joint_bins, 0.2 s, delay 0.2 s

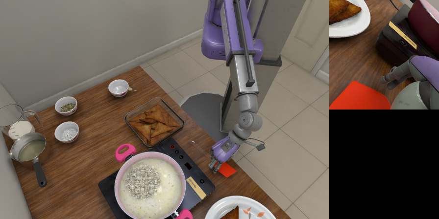R joints -100 73 145 -37 -56 73, 15 678 24, 1 0 -100, 72 69 0, 70, tips 15 5 122, 24 90 123, 6 89 123, -9 32 78, -18 32 70. Torso joints 688. Camera 178 1133 929, 10 -61 -78, -99 -16 0

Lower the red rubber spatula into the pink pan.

129 127 123 129 134 120 192 128 128 128 128 128 128 128 128 128 128 128 128 128 128 128 128
